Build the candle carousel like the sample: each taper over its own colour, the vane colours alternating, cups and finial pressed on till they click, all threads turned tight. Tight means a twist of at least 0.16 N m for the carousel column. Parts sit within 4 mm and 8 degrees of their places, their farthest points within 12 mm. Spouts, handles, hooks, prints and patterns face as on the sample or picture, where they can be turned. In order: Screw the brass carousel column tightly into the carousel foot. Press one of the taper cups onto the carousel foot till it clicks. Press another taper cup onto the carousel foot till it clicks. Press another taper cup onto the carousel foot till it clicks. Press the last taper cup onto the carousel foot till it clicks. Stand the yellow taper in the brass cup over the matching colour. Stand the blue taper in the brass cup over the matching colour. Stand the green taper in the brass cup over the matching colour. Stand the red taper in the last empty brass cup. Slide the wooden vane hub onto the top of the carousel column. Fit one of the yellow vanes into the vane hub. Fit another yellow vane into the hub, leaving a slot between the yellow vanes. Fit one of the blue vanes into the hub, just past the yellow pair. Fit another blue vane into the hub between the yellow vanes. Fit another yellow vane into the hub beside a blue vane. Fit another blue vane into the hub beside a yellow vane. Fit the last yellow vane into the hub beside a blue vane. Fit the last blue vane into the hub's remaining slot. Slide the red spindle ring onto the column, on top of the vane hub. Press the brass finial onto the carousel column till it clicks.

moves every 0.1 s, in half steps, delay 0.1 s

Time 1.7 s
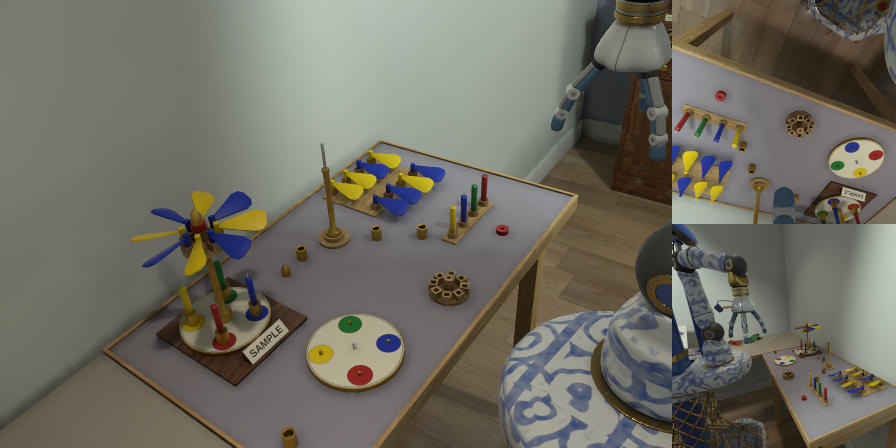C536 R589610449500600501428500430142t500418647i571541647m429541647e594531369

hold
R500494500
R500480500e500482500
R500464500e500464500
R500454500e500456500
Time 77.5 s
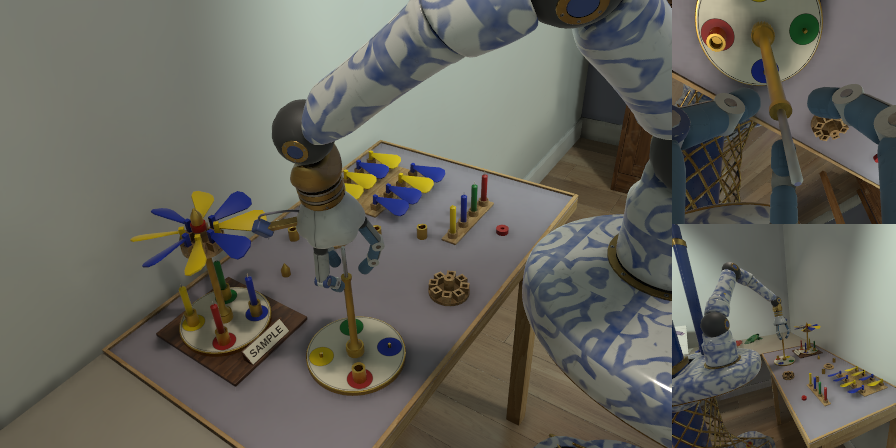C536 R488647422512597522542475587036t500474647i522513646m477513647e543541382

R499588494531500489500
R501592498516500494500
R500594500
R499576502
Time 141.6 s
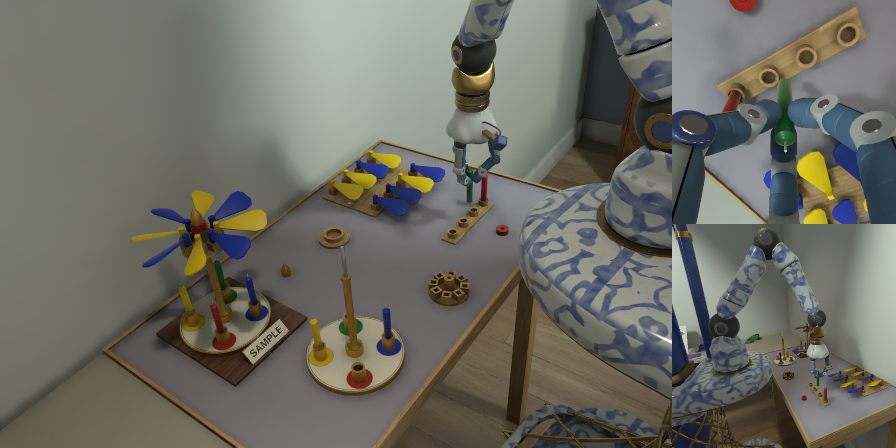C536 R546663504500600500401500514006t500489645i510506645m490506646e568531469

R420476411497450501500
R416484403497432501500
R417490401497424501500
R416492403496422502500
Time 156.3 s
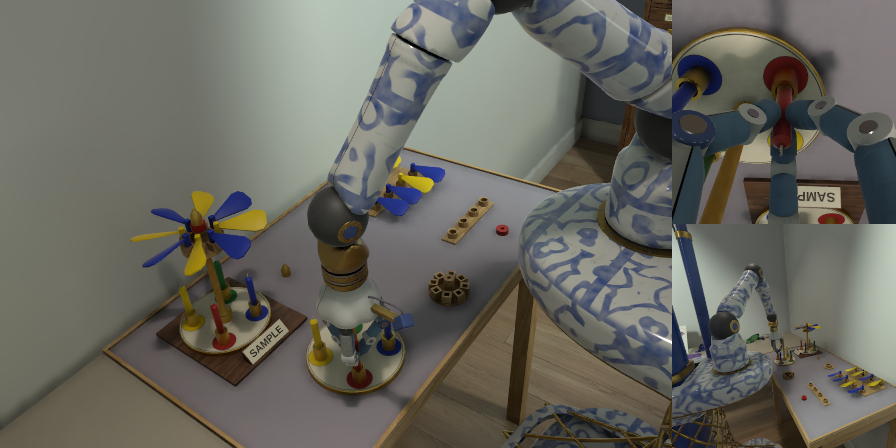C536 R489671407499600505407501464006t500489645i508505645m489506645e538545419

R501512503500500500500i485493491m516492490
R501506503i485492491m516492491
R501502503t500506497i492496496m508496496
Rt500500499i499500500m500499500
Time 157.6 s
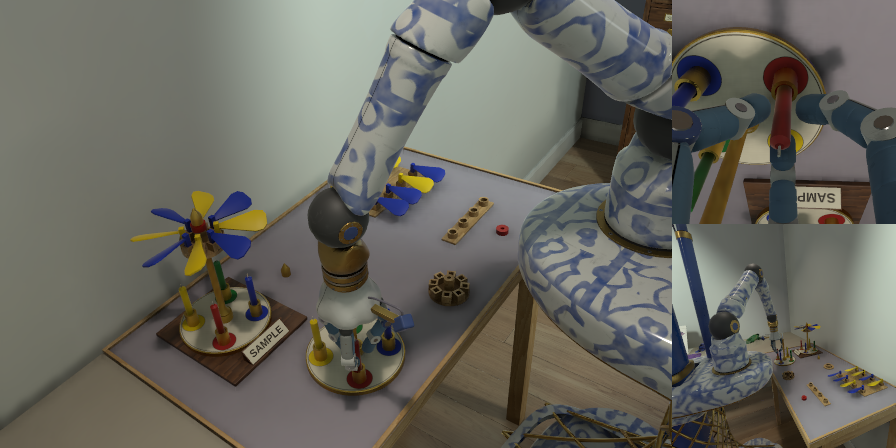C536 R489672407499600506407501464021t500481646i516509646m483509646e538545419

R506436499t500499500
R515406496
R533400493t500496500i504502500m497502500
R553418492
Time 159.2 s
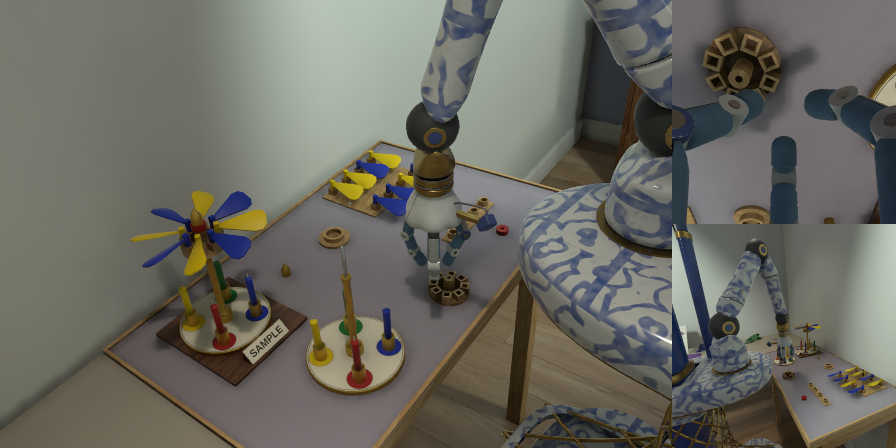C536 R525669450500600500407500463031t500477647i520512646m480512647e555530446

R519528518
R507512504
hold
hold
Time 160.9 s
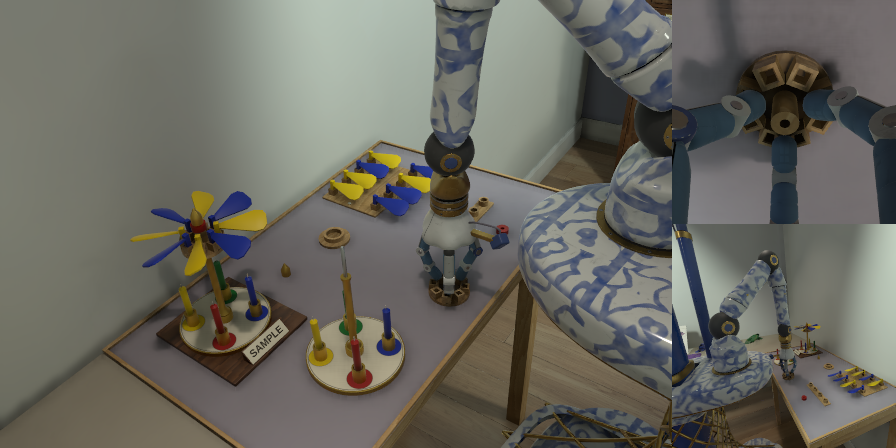C536 R530682455500600500407500463026t500479647i519511646m481511647e545539451

Rt500511494i486492492m515491492
Rt500514493i482490490m518490490
Ri486492493
Rt500511495m514492492
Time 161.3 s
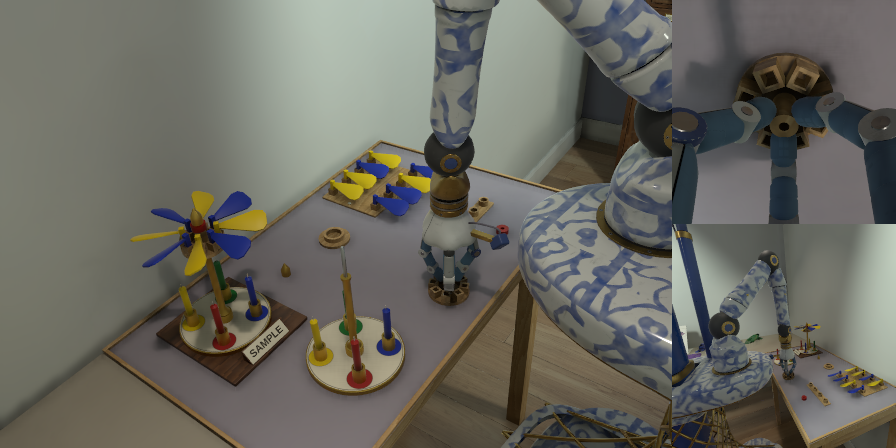C536 R530682455500600500407500463012t500486645i512507644m488507644e545539451

hold
Ri486493492
hold
R500498500
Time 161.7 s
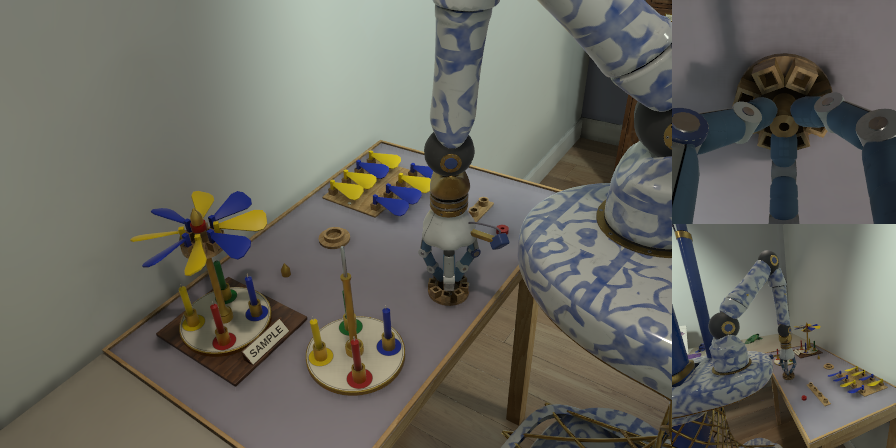C536 R530682455500600500407500463012t500486645i512507645m488507645e545539451

R497486498
R488472492
R473448482
R457424471500504500500
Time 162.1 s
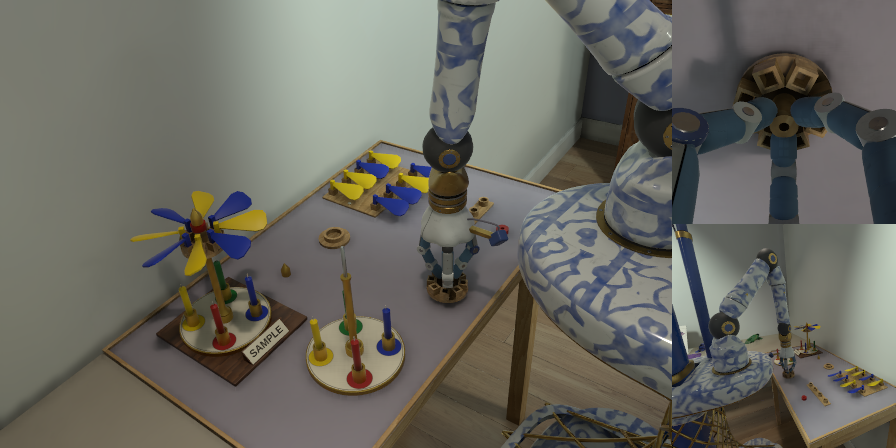C536 R529679454500600500407500463012t500486645i512507645m488507645e548537450

R443406462500514500500
R434396458500526500500
R432394457500532500500
R432392454500534500500
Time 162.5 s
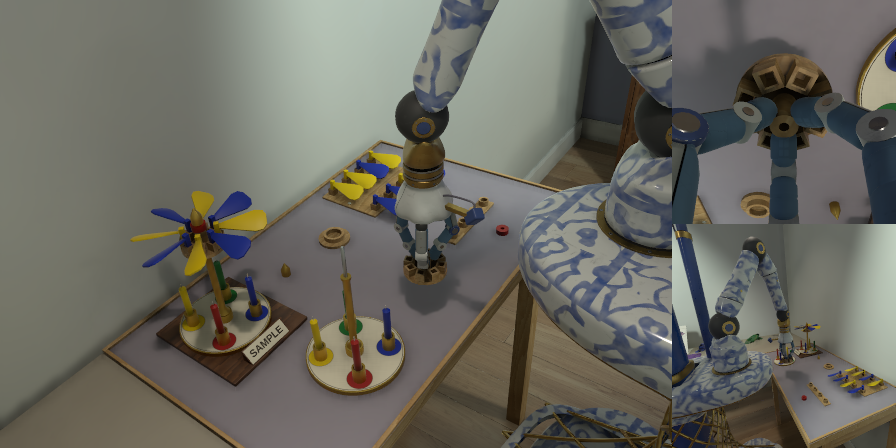C536 R517660447500600501404500473012t500486645i512507645m488507645e559527442

R432394454498534499500
R431394456498532499500
R434396458500520500500
R440404460500510500500
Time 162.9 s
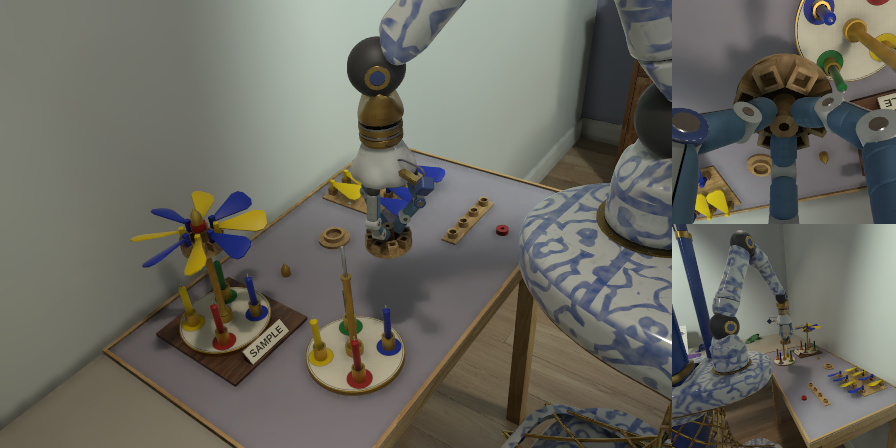C536 R503637437500600500400500497012t500486645i512507645m488507645e566523436

R455428470
R469454482
R484478492
hold
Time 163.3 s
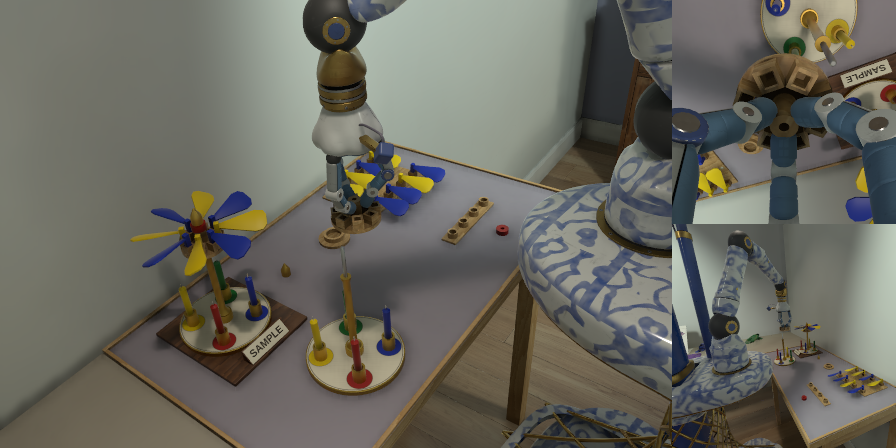C536 R493620430500600500400500501012t500486645i512507645m488507645e567523433

hold
hold
hold
R496504492
R491508484
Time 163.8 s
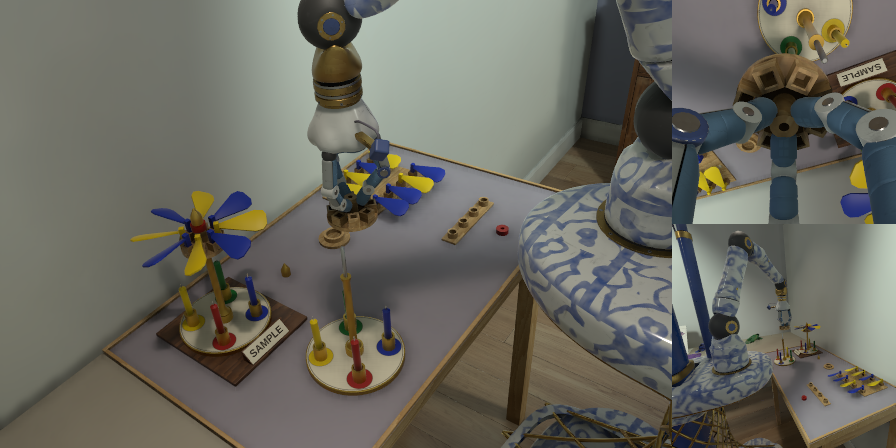C536 R492620430500600500400500501012t500486645i512507645m488507645e566523433

R487512477
R486516474
R486514474
R489512476
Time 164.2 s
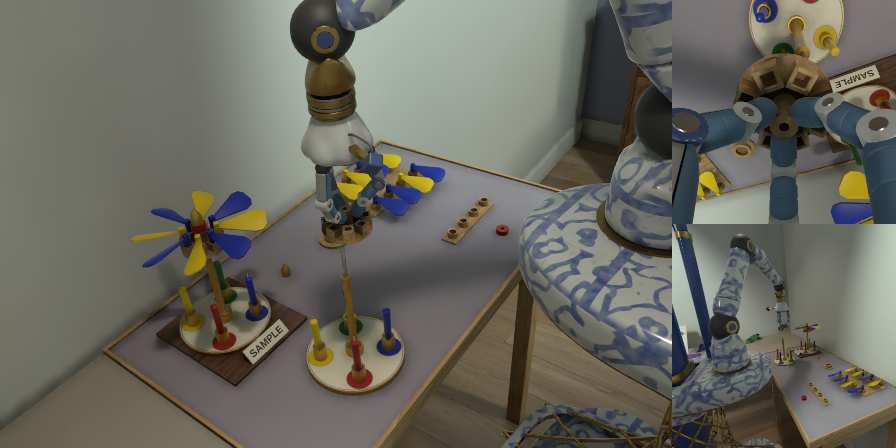C536 R490622426500600500400500501012t500486645i512507645m488507645e563524432

R492508483
R493506488
R497508493499500502500
R498512499
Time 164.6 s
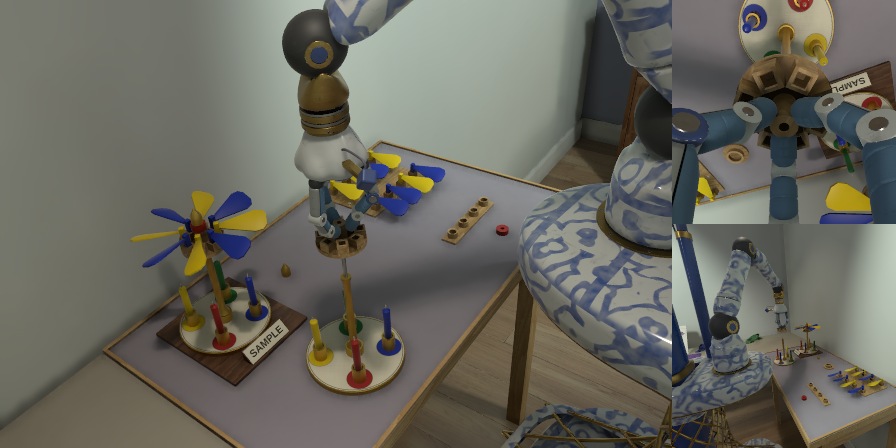C536 R488624422500600500400500501012t500486645i512507645m488507645e560526431

R502516501
R502520501
R500526500e488506492
R500534500
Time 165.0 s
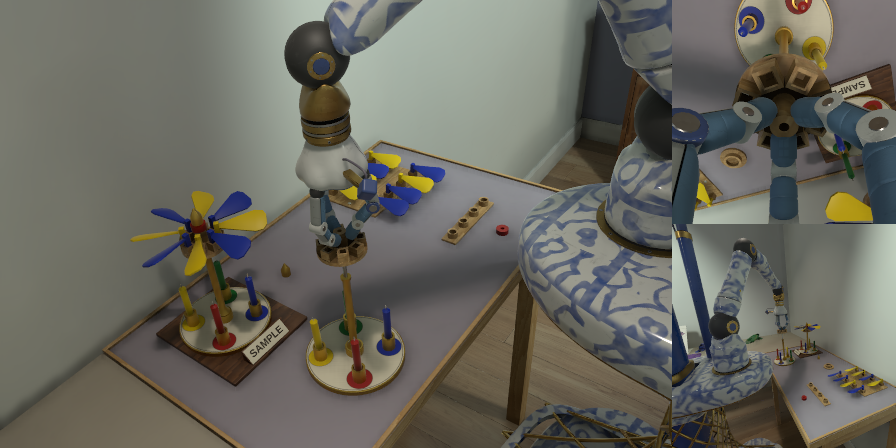C536 R488628421500600500400500501012t500486645i512507645m488507645e559526431

R500540500
R499544502
R500536500
R500526500
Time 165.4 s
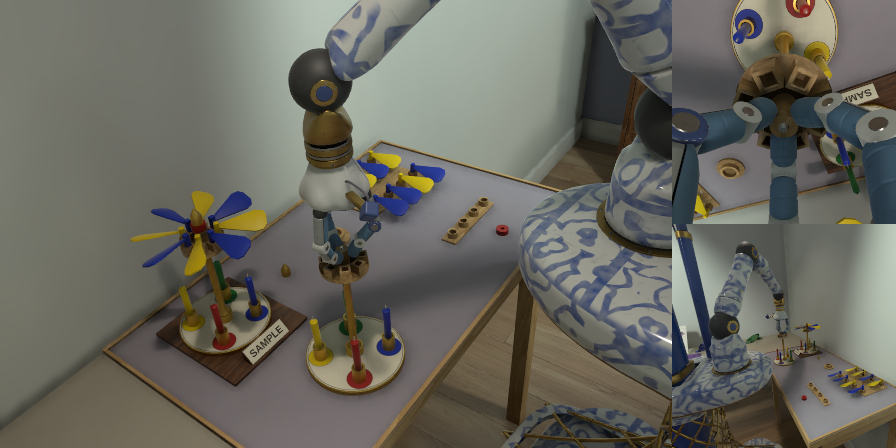C536 R488637421500600500400500501012t500486645i512507644m488507645e555529430

hold
R500504500i486494492
hold
hold
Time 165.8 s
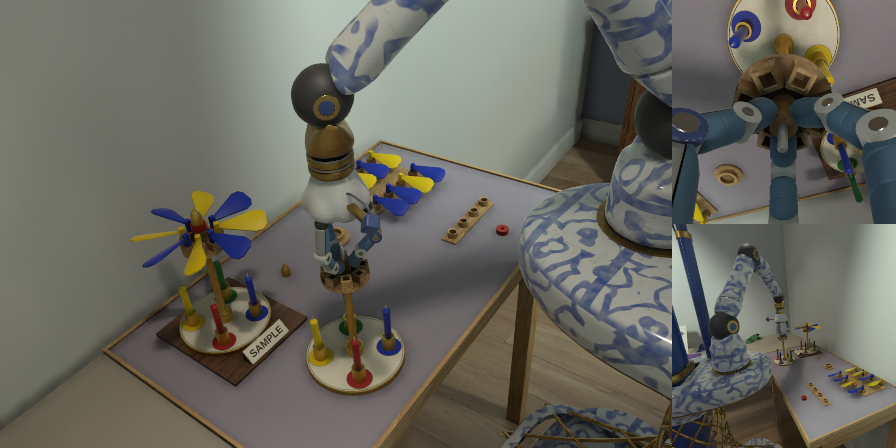C536 R488640421500600500400500501012t500486645i512507644m487507645e554530430

R500500500t500508497i489496495m512494494
Rt500503499i496498498m504498498
Rt500499500i501500500m499500500
R499500502i501501500m499501500
Rt500498500i502501500m499501500
R500500500t500498500i502501500m498501500
Rt500496500i503502500m497502500
Rt500497499
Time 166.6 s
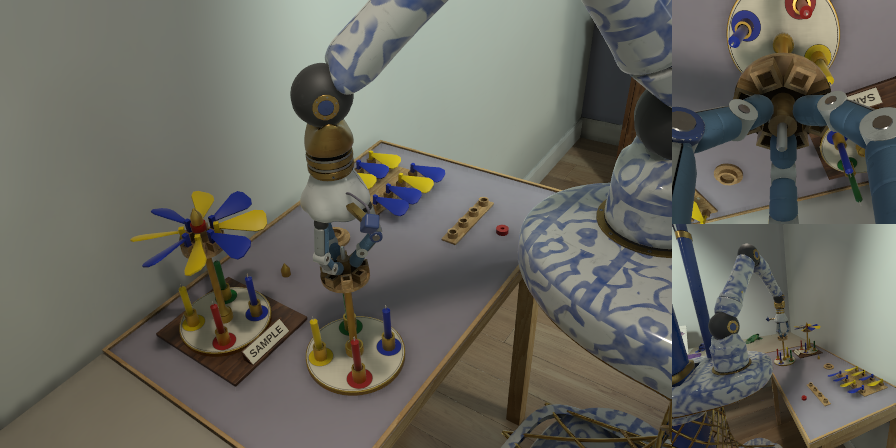C536 R488640421500600500400500501017t500483646i514508645m486508645e554530430

Rt500497500
hold
R502496501
R502484501
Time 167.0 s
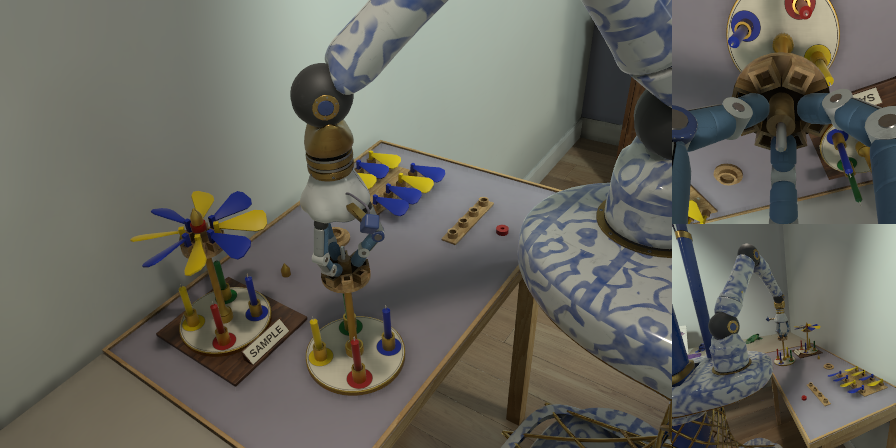C536 R487640421500600500400500501022t500480645i516509645m483509645e554530430

R500472500t500499500i501501500m499501500
R499466502t500498501i502502501m498501501
R498464503i503502501m497502501
R494460508t500498501
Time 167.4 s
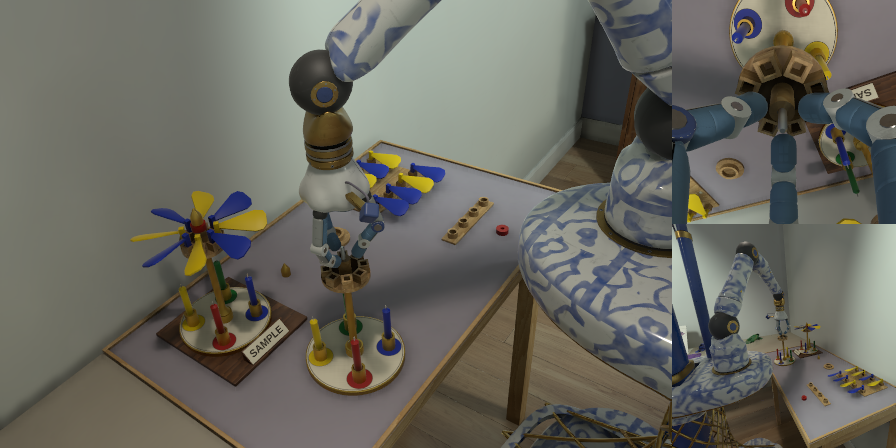C536 R488635422500600500400500501025t500479646i517510645m482510645e556528430

R493458514i502501501
R497476527
R501498542
R505510564
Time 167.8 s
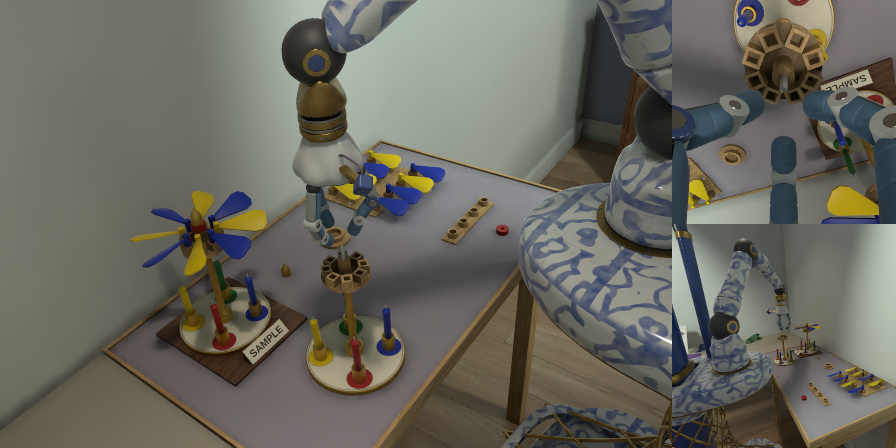C536 R487627425499600500400499501030t500477647i520511646m480511646e559526432

R507512579
R505508571
R502504547
R502502523
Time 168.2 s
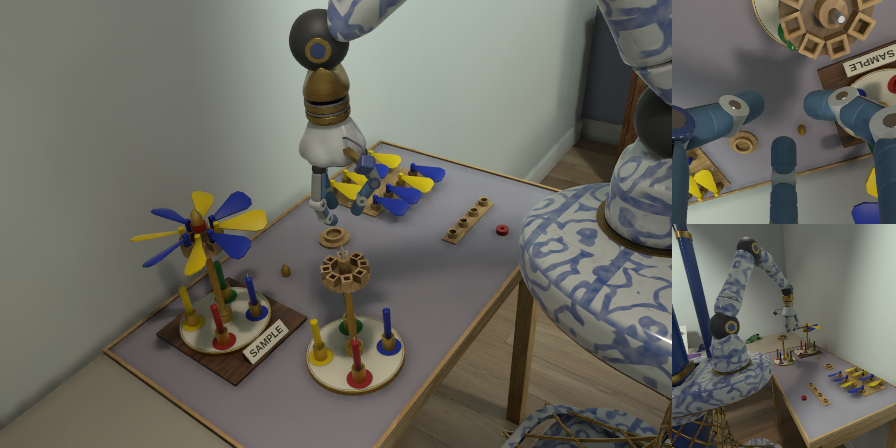C536 R488629440500600499400500501030t500477647i520512646m480511646e559526437

hold
hold
hold
B503499500
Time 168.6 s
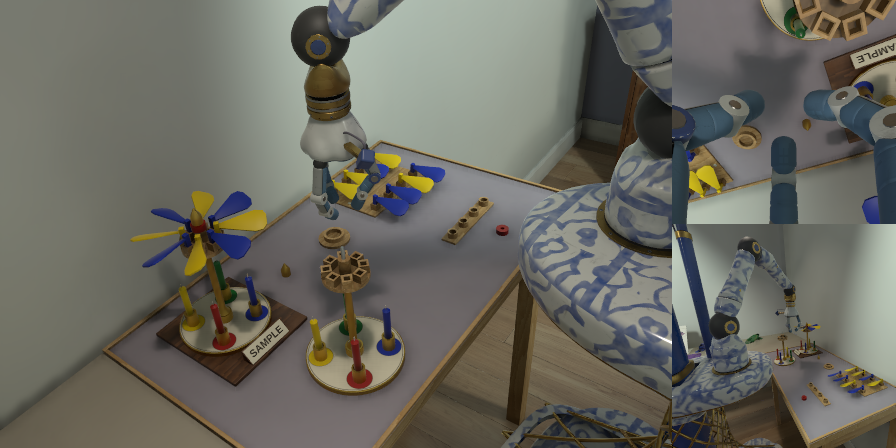C536 R488630443500600500400500501030t500477647i520512646m480511646e559527438

B511497500
B519496500
B522495500
B518496500
